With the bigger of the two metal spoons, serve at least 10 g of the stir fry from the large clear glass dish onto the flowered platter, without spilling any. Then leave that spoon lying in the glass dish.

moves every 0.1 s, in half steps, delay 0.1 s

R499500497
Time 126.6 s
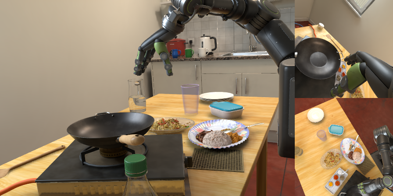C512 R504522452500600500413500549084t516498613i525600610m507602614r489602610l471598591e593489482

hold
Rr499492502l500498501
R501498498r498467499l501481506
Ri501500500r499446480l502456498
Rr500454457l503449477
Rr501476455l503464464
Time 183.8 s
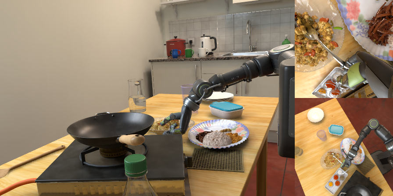C512 R513586513405526516522595479024t516530613i526569614m507570614r488546564l474544558e622526502

hold
hold
hold
hold
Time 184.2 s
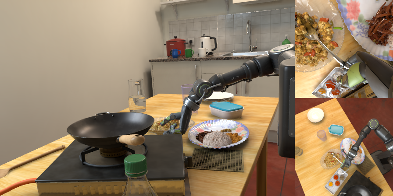C512 R513586513405526516522595479024t516530613i526569614m507570614r488546564l474544558e622526502

hold
hold
hold
hold
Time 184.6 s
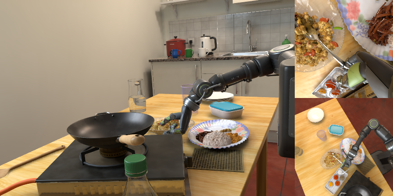C512 R513586513405526516522595479024t516530613i526569614m507570614r488546564l474544558e622526502

hold
hold
hold
hold
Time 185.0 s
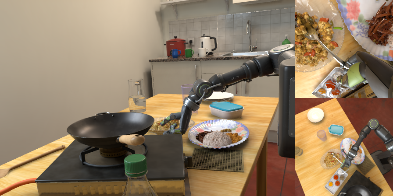C512 R513586513405526516522595479024t516530613i526569614m507570614r488546564l474544558e622526502

hold
hold
R499500497500498496500
R500500500500498493500
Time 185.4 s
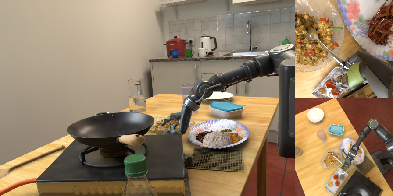C512 R513586513405526516522595479024t516530613i526569614m507570614r488546564l474544558e622526502

R499502502501498487500
R501504503501498484500
R501504503501496484500
R501504506500496486500
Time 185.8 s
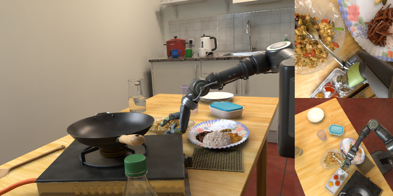C512 R513587513407534514531593480024t516530613i526569614m507570614r488546564l474544558e619524503

R500504507502496489500
R502504511501498491500
R502502511502498494500
R504502512
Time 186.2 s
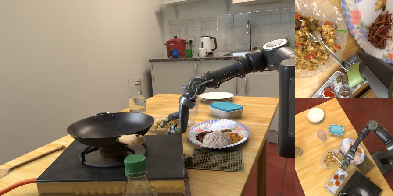C512 R513588515409540512537591481024t516530613i526569614m507570614r488546564l474544558e616522503

R503502509
R503500507
R501498503
hold
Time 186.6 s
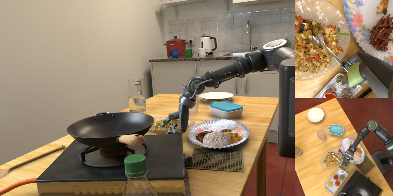C512 R514589517410541512538590481024t516530613i526569614m507570614r488546564l474544558e616522503

hold
hold
hold
hold
